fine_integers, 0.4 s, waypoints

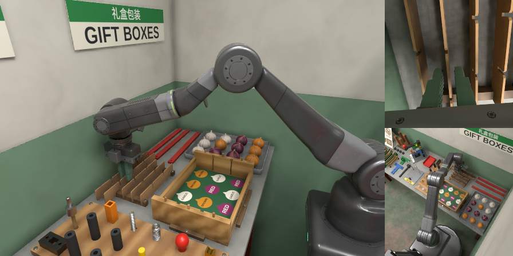R 743 123 42, 0 0 -100, -100 4 0, 14. Base. Camera 291 637 499, 35 -85 -40, -92 -38 0
74264,12271,4224,21784,-22574,38,1444,0,0,0

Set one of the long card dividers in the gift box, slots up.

74274,12203,4223,21811,-22602,-77,44,3,13,0
